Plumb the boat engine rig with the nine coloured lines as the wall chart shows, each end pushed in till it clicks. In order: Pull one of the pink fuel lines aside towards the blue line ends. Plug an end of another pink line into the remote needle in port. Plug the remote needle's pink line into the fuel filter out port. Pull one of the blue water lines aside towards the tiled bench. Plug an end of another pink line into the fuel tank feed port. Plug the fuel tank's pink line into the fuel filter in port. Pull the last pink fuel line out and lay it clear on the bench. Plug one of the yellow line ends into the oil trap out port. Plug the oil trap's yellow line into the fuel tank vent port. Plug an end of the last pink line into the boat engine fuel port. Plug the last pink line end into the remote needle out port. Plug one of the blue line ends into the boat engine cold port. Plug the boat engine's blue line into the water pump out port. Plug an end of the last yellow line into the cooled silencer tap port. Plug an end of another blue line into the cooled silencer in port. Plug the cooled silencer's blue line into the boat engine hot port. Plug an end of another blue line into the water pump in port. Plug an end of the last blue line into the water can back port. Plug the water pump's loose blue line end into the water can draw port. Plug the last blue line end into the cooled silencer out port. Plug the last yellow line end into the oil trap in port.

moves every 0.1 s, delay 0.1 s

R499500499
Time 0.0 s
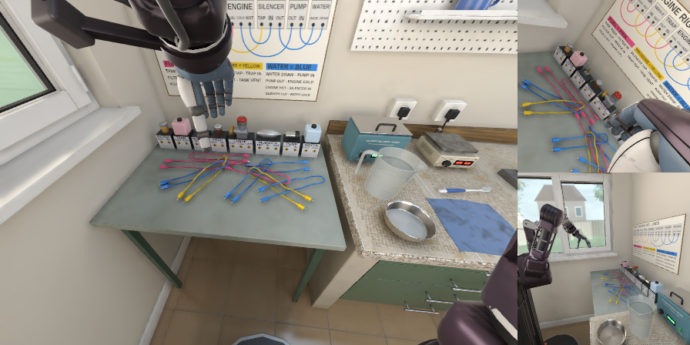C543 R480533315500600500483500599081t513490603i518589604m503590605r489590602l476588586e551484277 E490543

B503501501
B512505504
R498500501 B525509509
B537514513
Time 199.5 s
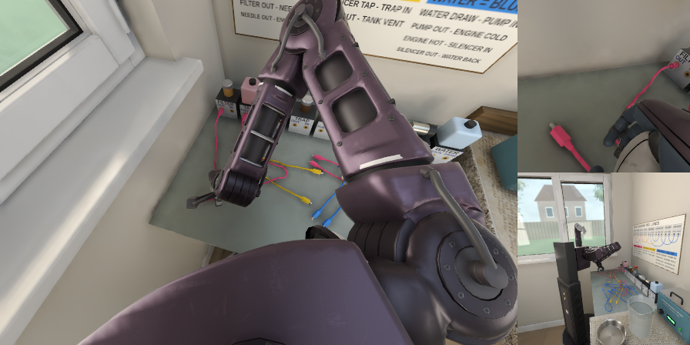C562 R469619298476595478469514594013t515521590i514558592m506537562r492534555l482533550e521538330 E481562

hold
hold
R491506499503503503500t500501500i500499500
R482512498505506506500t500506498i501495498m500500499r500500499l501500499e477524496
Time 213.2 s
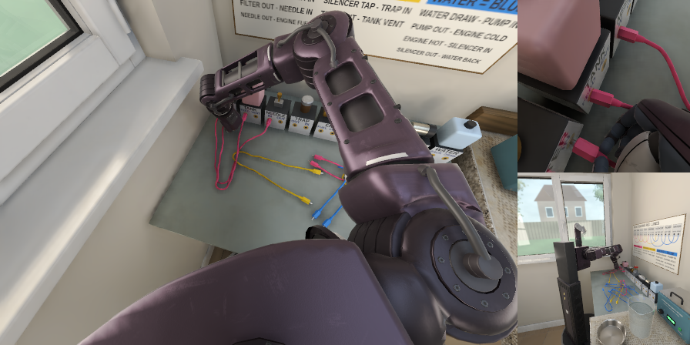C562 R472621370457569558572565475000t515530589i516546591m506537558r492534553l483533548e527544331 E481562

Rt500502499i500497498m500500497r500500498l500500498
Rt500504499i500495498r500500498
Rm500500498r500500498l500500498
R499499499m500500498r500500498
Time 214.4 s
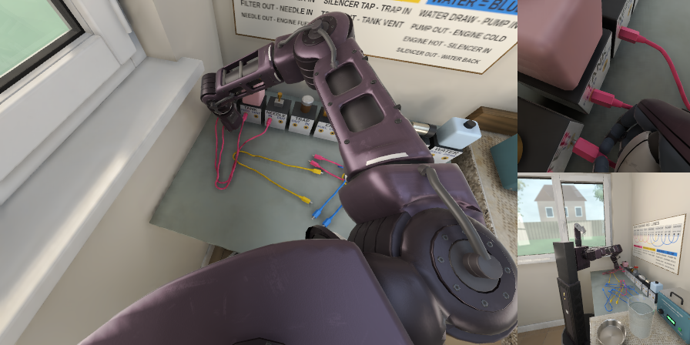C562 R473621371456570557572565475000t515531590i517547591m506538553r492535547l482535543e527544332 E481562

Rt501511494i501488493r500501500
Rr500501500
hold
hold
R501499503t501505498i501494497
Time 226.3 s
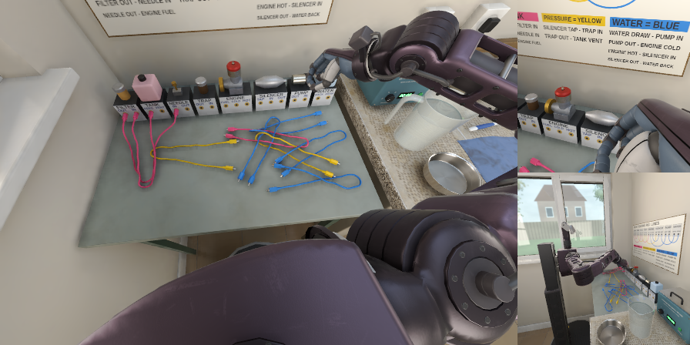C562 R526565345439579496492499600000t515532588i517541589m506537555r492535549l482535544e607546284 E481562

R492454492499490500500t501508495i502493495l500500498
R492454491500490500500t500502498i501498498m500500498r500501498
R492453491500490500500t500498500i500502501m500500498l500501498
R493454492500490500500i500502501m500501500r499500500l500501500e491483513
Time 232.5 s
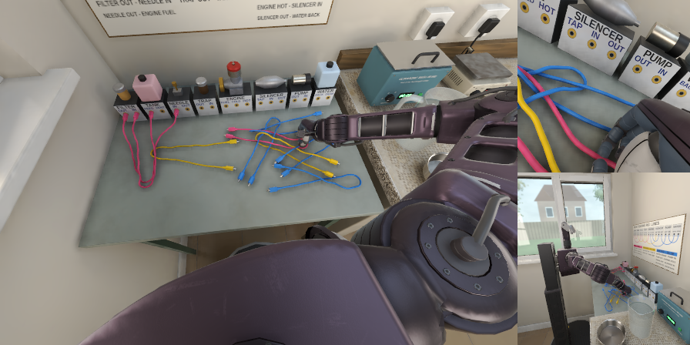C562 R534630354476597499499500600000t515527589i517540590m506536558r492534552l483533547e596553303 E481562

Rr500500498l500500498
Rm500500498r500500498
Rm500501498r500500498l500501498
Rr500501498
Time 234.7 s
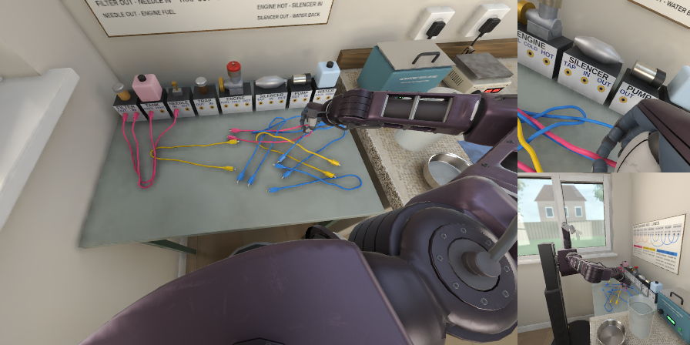C562 R532606351463593495490501599000t514528590i516541591m506538553r492536547l481535543e604548291 E481562

R490443489498488519500
R490445490497489516500
R491447490497491513500
R491448491498493509500
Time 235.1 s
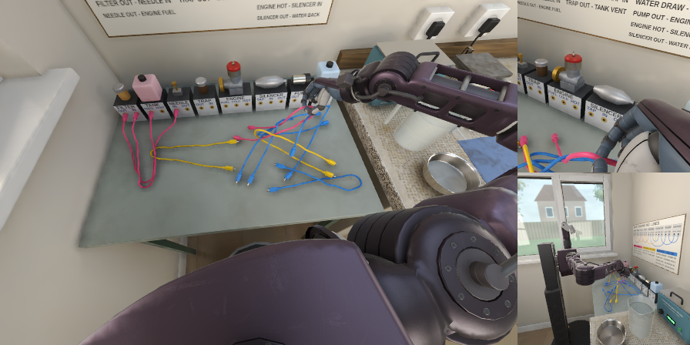C562 R529586348446583487477500597000t514528591i516541591m506538553r492536547l481535543e607548285 E481562

R492450491498496506500
R492452492
R493453492
R493454492
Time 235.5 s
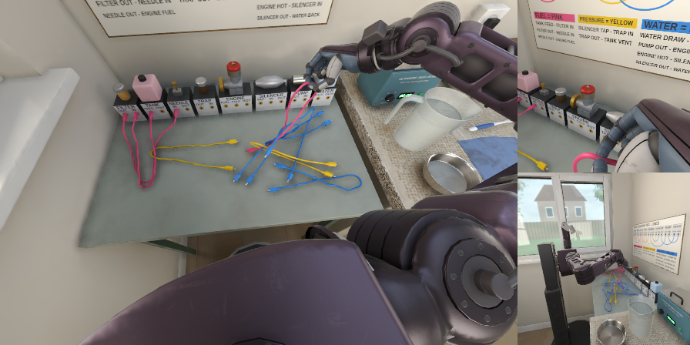C562 R526566344441579483472500596000t514529591i516541591m506538553r492536547l481535543e607546284 E481562

R493453492
R493453493
R493453493
R493453493
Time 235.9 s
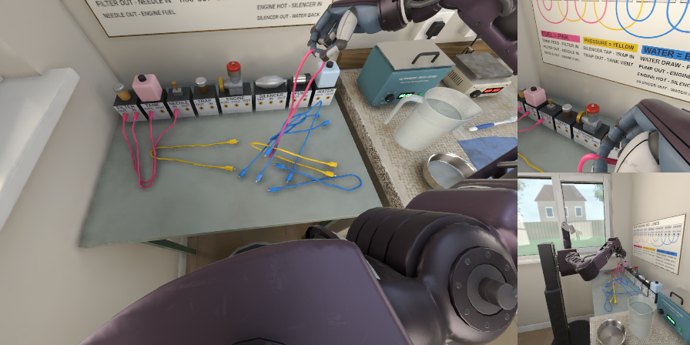C562 R524546341441579483472500596000t514529591i516541591m506538553r492536547l481535543e604541290 E481562

R494464494e494486508
R496481496
hold
hold
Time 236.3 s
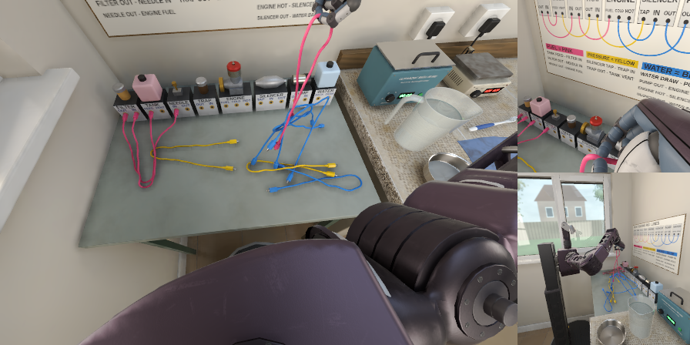C562 R522536340441579483472500596000t514529591i516541591m506538553r492536547l481535543e603537292 E481562

hold
hold
hold
hold
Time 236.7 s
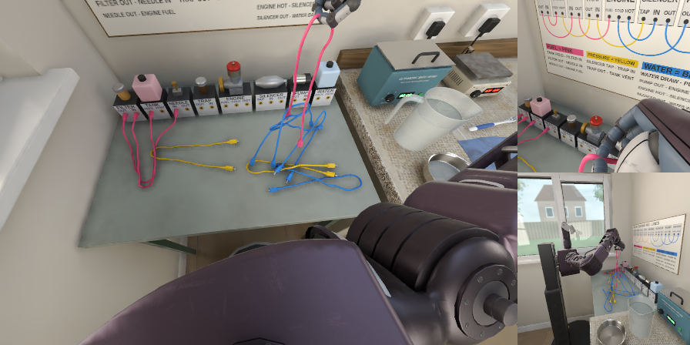C562 R522536340441579483472500596000t514529591i516541591m506538553r492536547l481535543e602537292 E481562

hold
hold
R498500499
hold
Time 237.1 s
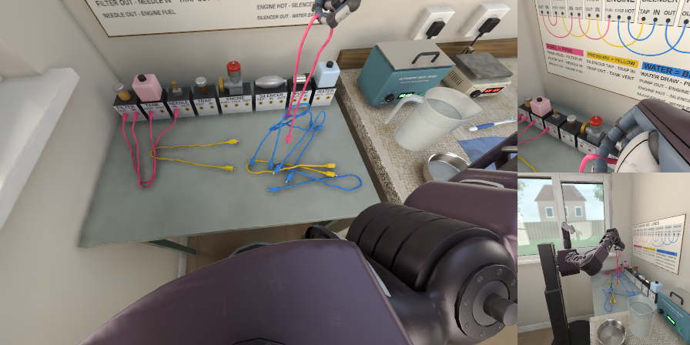C562 R522536340441579483472500596000t514529591i516541591m506538553r492536547l481535543e602537292 E481562

hold
R499500500
hold
hold
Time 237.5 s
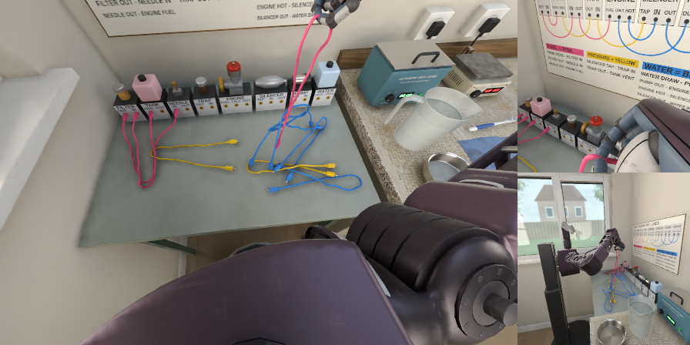C562 R522536340441579483472500596000t514529591i516541591m506538553r492536547l481535543e602537292 E481562

hold
hold
hold
hold
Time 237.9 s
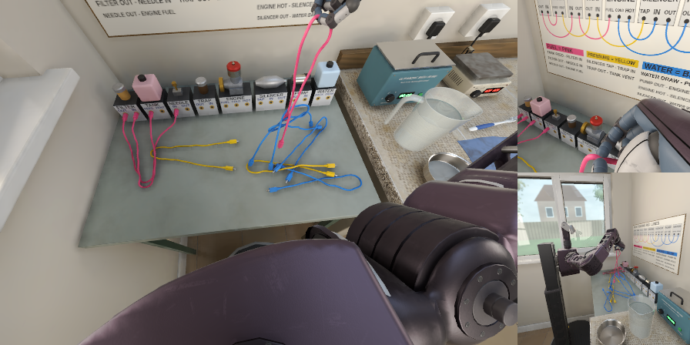C562 R522536340441579483472500596000t514529591i516541591m506538553r492536547l481535543e602537292 E481562

hold
hold
hold
hold
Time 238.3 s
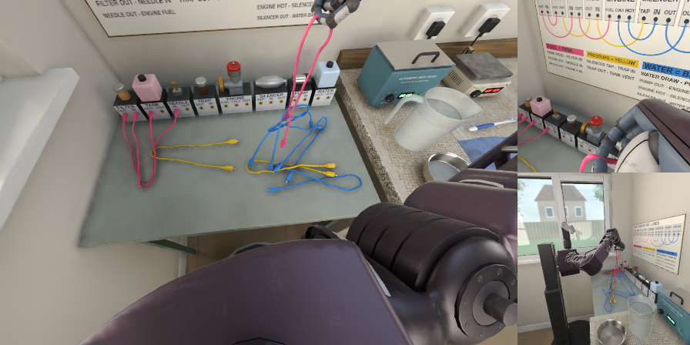C562 R522536340441579483472500596000t514529591i516541591m506538553r492536547l481535543e602537292 E481562

hold
hold
hold
hold
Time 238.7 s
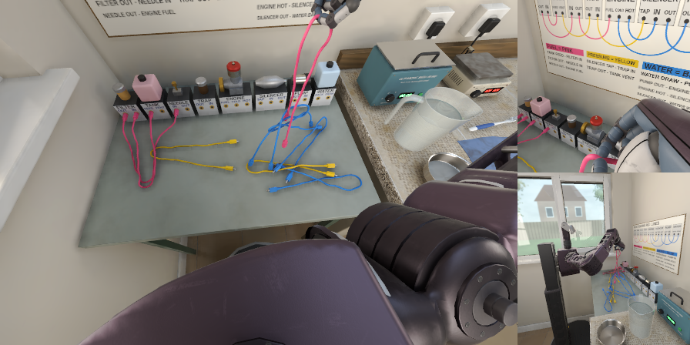C562 R522536340441579483472500596000t514529591i516541591m506538553r492536547l481535543e602537292 E481562

hold
hold
hold
hold
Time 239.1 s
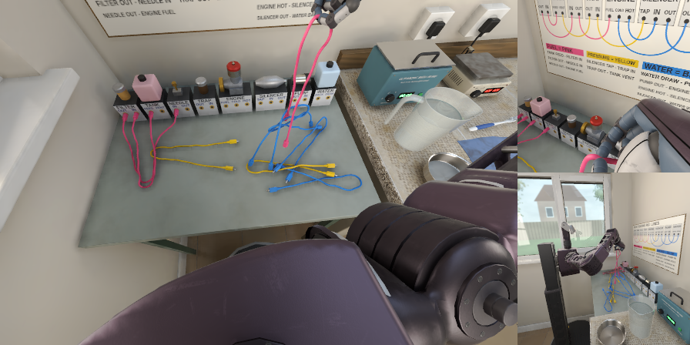C562 R522536340441579483472500596000t514529591i516541591m506538553r492536547l481535543e602537292 E481562

hold
hold
hold
hold
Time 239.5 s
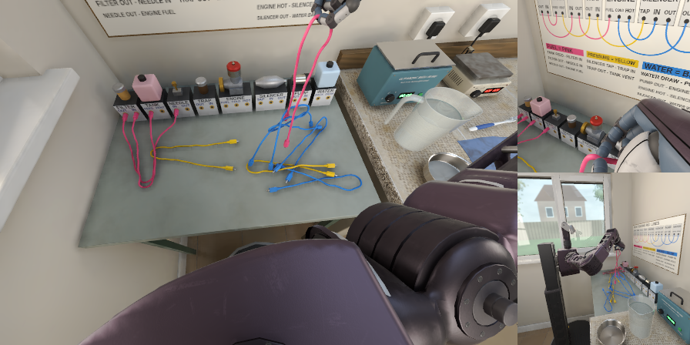C562 R522536340441579483472500596000t514529591i516541591m506538553r492536547l481535543e602537292 E481562

hold
hold
R498482499506500502500
R497465498512500504500
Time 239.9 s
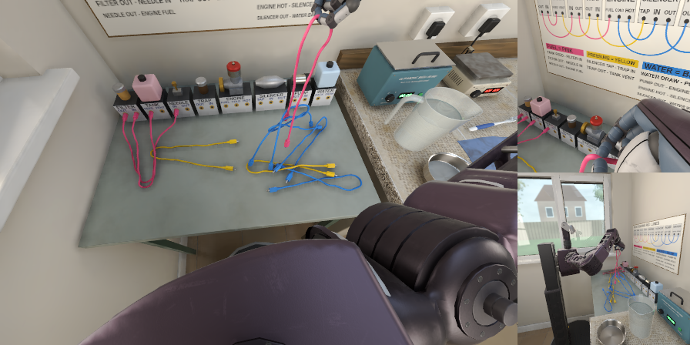C562 R522536340441579483472500596000t514529591i516541591m506538553r492536547l481535543e602537292 E481562

R496456498515500504500
R496455498515500504500
R496455499515500504500
R495456499515500505500
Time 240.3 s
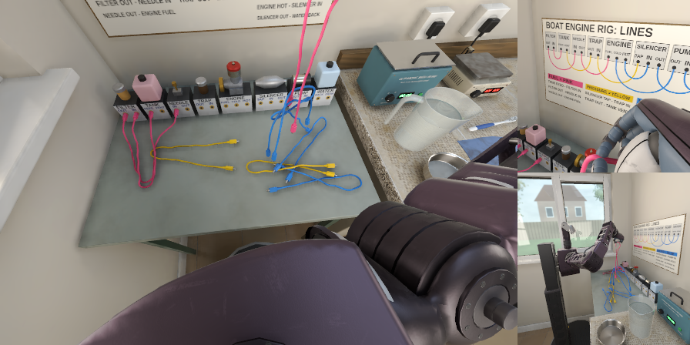C562 R521517340436577500473477593000t514529591i516541591m506538553r492536547l481535543e601533294 E481562

R495456499516500505500
R496459498515500504500e496488501
R497473499509500503500e498491499
R498489499
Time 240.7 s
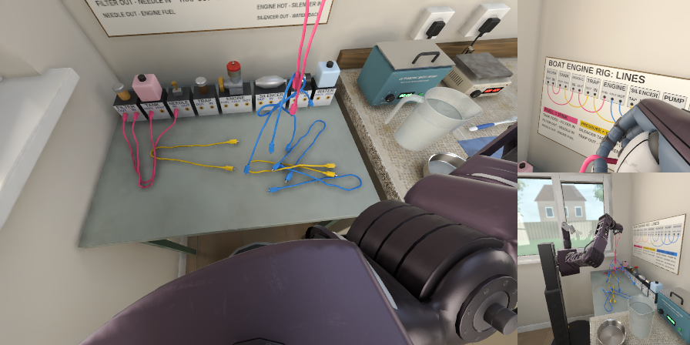C562 R520501340432572514474458587000t514529591i516541591m506538553r492536547l481535543e599528295 E481562

hold
R499501500500500500500
hold
hold
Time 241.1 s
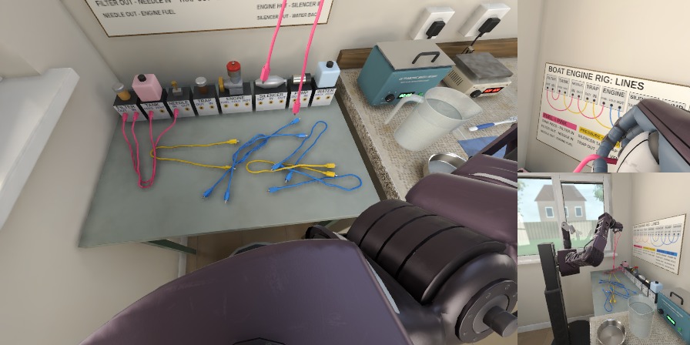C562 R519501340432571514474458587000t514529591i516541591m506538553r492536547l481535543e599528295 E481562

hold
hold
hold
hold
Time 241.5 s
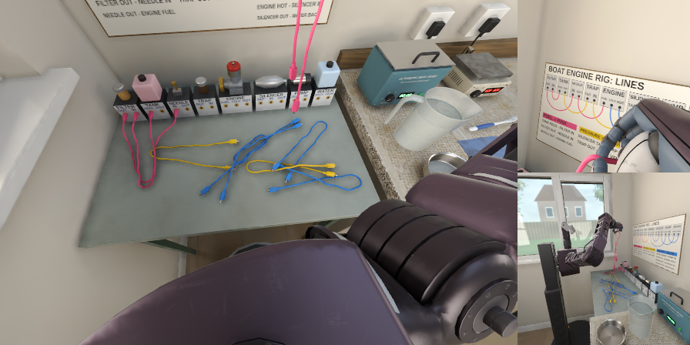C562 R519501340432571514474458587000t514529591i516541591m506538553r492536547l481535543e599528295 E481562

hold
hold
hold
hold
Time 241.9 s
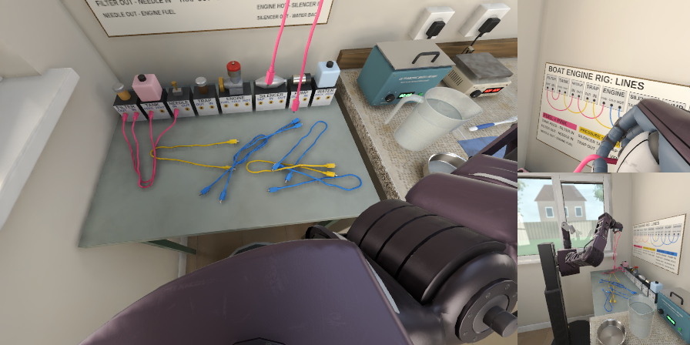C562 R519501340432571514474458587000t514529591i516541591m506538553r492536547l481535543e599528295 E481562

hold
hold
hold
hold
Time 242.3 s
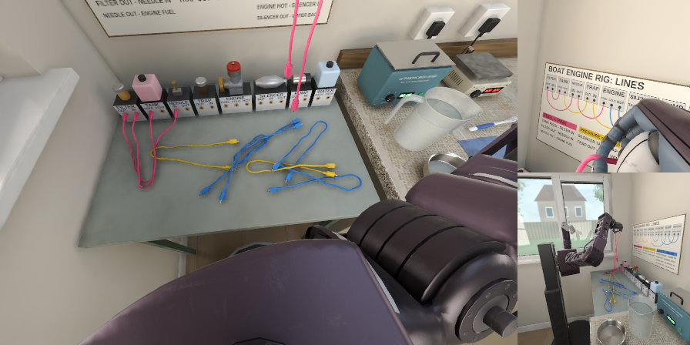C562 R519501340432571514474458587000t514529591i516541591m506538553r492536547l481535543e599528295 E481562

hold
hold
hold
hold
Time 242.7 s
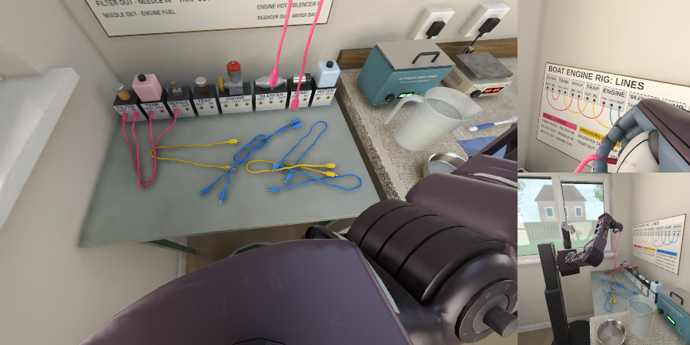C562 R519501340432571514474458587000t514529591i516541591m506538553r492536547l481535543e599528295 E481562

hold
hold
hold
hold
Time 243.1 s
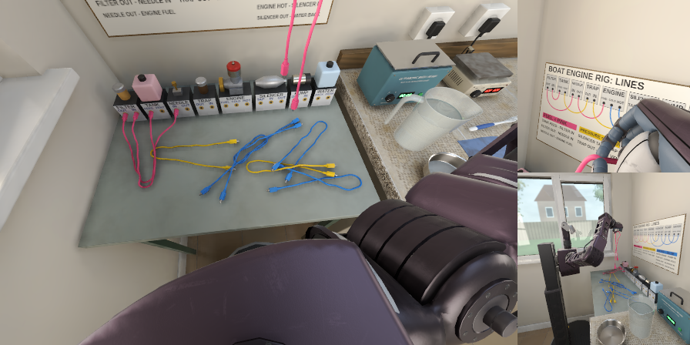C562 R519501340432571514474458587000t514529591i516541591m506538553r492536547l481535543e599528295 E481562

hold
hold
hold
hold
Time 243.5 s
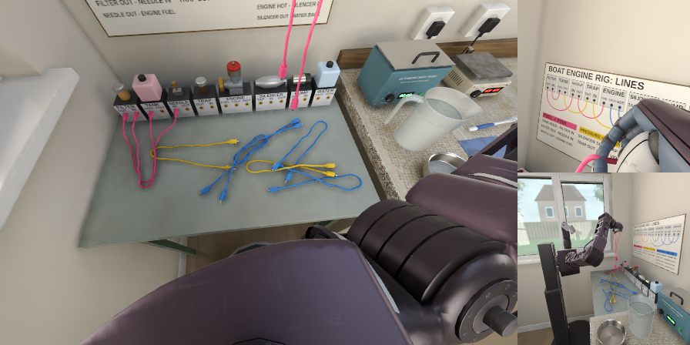C562 R519501340432571514474458587000t514529591i516541591m506538553r492536547l481535543e599528295 E481562

hold
hold
hold
hold
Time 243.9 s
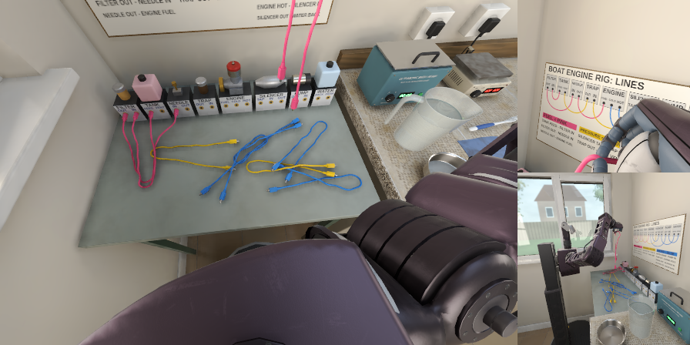C562 R519501340432571514474458587000t514529591i516541591m506538553r492536547l481535543e599528295 E481562

hold
hold
hold
hold
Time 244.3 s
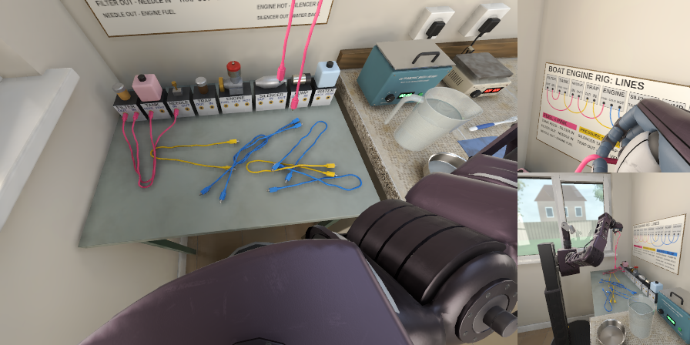C562 R519501340432571514474458587000t514529591i516541591m506538553r492536547l481535543e599528295 E481562

hold
hold
hold
R484506493500496500500
R469512487500493500500
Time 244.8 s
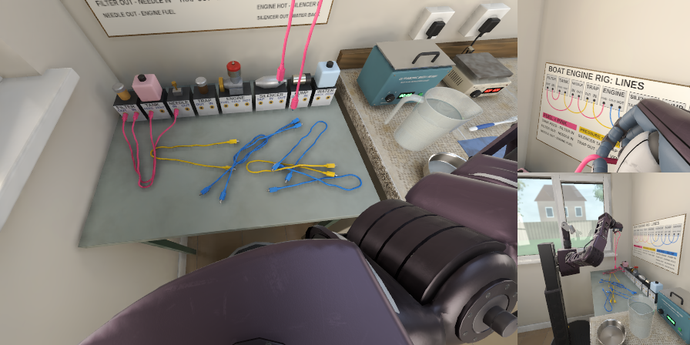C562 R519501340431571514474458587000t514529591i516541591m506538553r492536547l481535543e599528295 E481562

R459516483500491500500
R458517482500491500500t503521486i505481482
R459517482500490500500t502517490i504484487m500500499r500500499l501500499
R460517483500490500500t502512494i503488491
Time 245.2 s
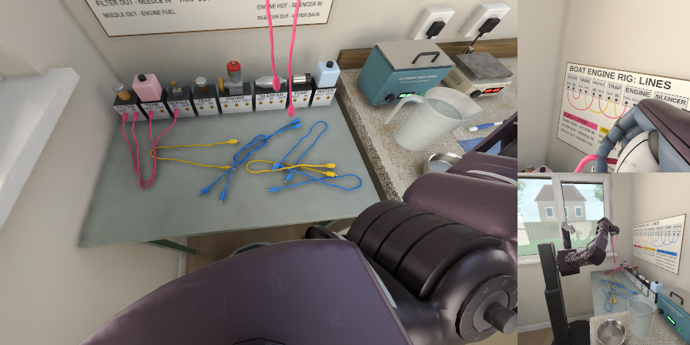C562 R504508333430571506464458583000t514529591i516541591m506538553r492536547l481535543e595526299 E481562

R460516483500490500500e488491511
R460516483500491500500
R460516482500491500500l500500501
R460517483500491500500m500500501
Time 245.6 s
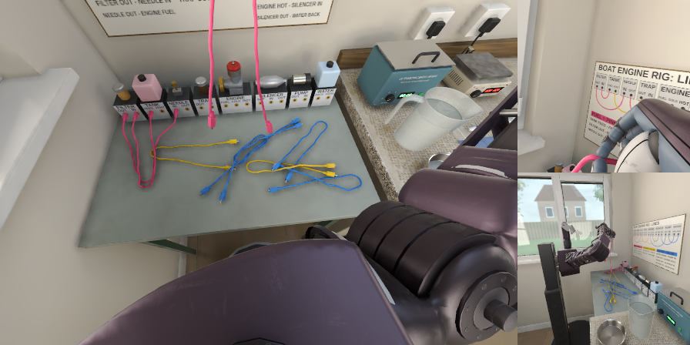C562 R490513327430572498454458578000t514528591i516541591m506538552r492536546l482535542e591523303 E481562

R460517483500491500500
R460517483500491500500
R460516483500491500500
R461516483500490500500e471493518
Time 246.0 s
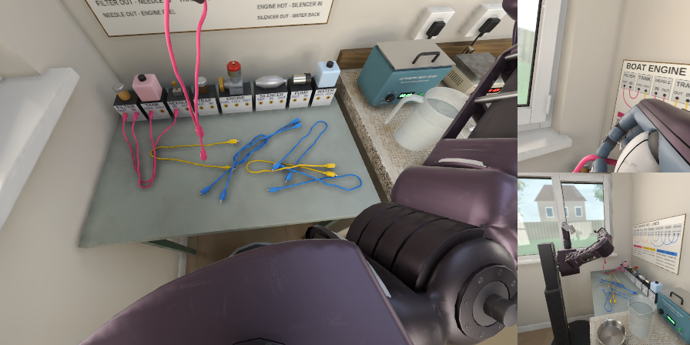C562 R473521319431572488444458571000t514528591i516541591m506538553r492536546l482535543e579520313 E481562

R461516483500490501500e470494517
R460516483500491501500
R460517482500491500500
R460516482500491500500
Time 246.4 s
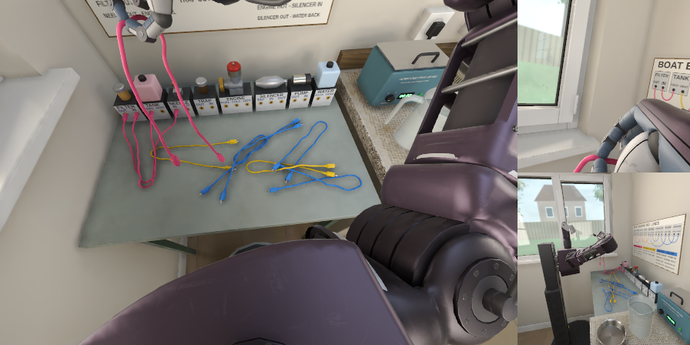C562 R459527313433571480436458564000t514528591i516541591m506538553r492536546l482535543e569518318 E481562

R460516483500491500500
R460516483500491500500
R460517482500491500500e458507512
R461517482500491500500e459507509
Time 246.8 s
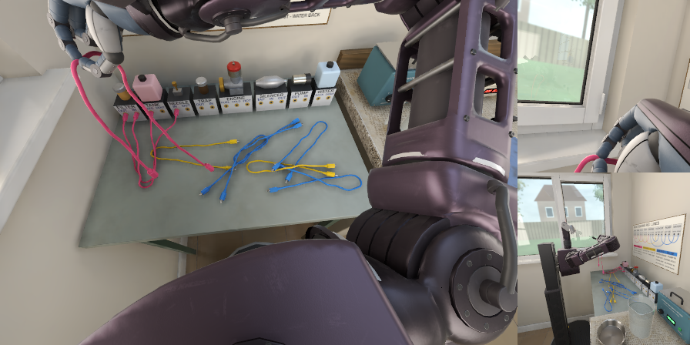C562 R444534306436572472428458556000t514528591i516541591m506538553r492536546l482535543e553520325 E481562

R461516483500491500500e459509507
R463515484500492501500t502513493e461510505
R475510489500495501500t502513494e475507503
Rt502515492i503487489e489503501
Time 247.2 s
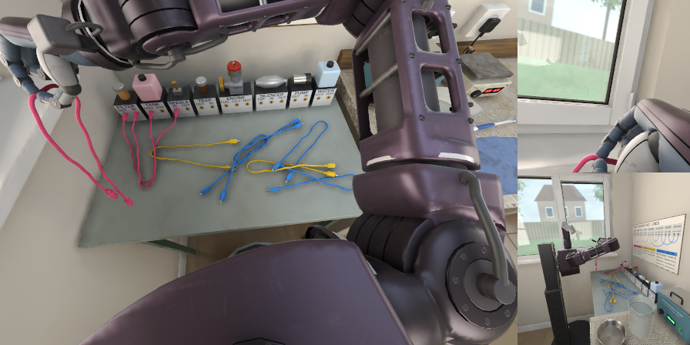C562 R427541299441572463421458545000t514528591i516541591m506538553r492536546l482535543e534523328 E481562

Rt502514493i503487490
Rt502512494i503489491
hold
hold
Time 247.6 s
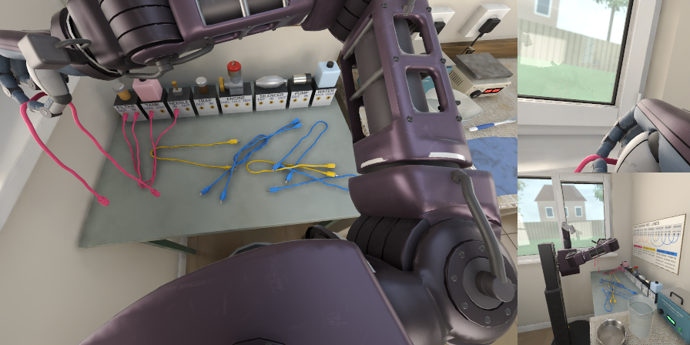C562 R426541299440571463421458545000t514528591i516541591m506538553r492536546l482535543e533524328 E481562

hold
R500499498
hold
hold
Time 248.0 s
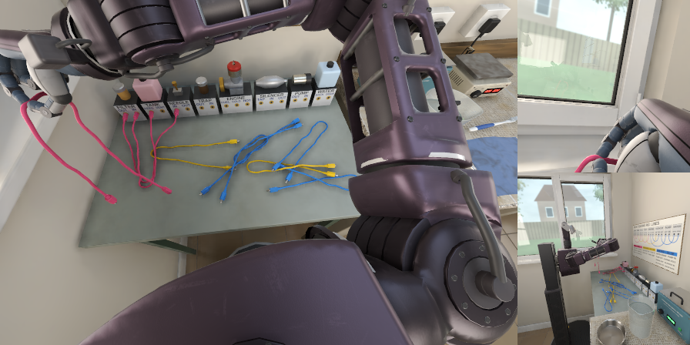C562 R426541298440571463421458545000t514528590i516541591m506538553r492536546l482535543e534523328 E481562

hold
hold
hold
hold
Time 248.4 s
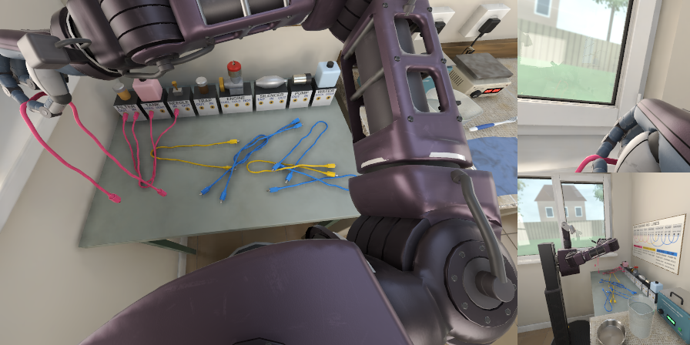C562 R426541298440571463421458545000t514528590i516541591m506538553r492536546l482535543e534523328 E481562

hold
hold
hold
hold
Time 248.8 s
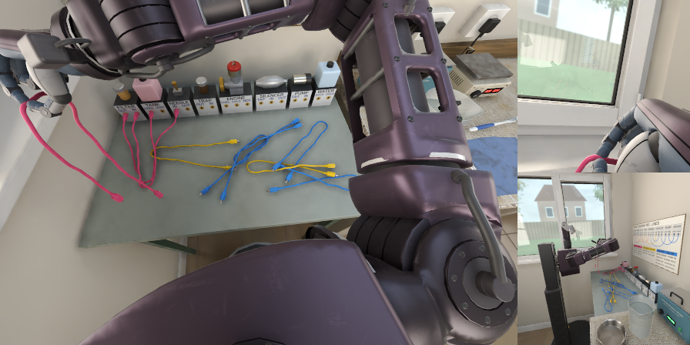C562 R426541298440571463421458545000t514528590i516541591m506538553r492536546l482535543e534523328 E481562

hold
hold
hold
hold
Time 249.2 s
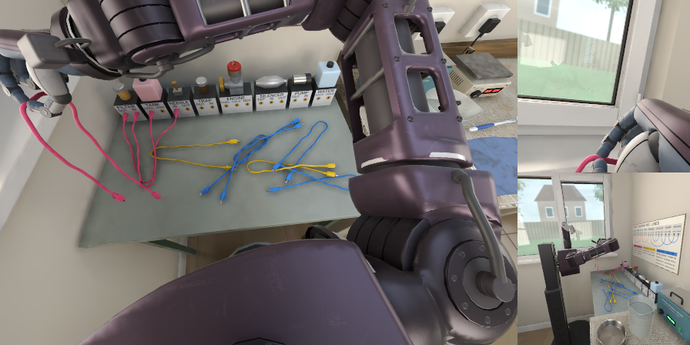C562 R426541298440571463421458545000t514528590i516541591m506538553r492536546l482535543e534523328 E481562

hold
hold
hold
hold
